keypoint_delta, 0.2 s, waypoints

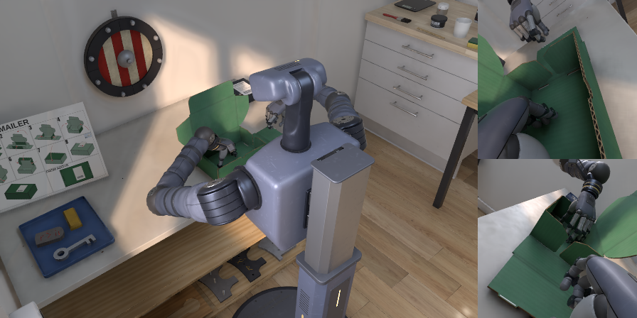R 122 1113 1553, -16 98 -15, -74 -22 -63, 22, tips 17 22 105, 16 75 107, 6 44 74, -10 40 66, -21 39 60. L -85 1128 1355, 1 100 3, -53 3 -85, 96, tips 14 12 123, 21 -102 125, 4 -102 124, -12 -104 122, -28 -102 103. Base. Camera 1143, -2 64 77, 100 3 0

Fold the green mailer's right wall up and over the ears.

R500529502503501504497500498t499497501i500500500m500500500r500499500l500499500 L499514501502497498497503490t501497502i500501500m500498501r500500500
